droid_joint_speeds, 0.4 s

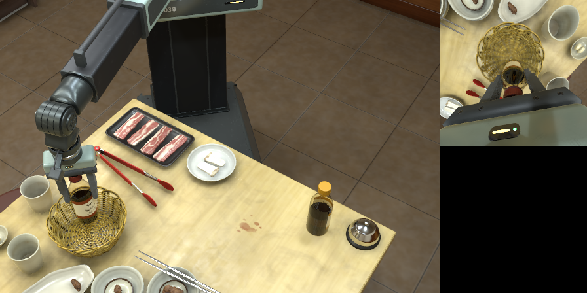R joints 28 233 0 -90 -28, 717 -350 132, 0 0 -100, 0 -100 0, 55. Torso joints 608. Camera 1595 -144 1220, -66 10 -74, 17 99 -2

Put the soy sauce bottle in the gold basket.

[0.00, -0.002, 0.00, 0.00, 0.00, 0.60, -0.065]
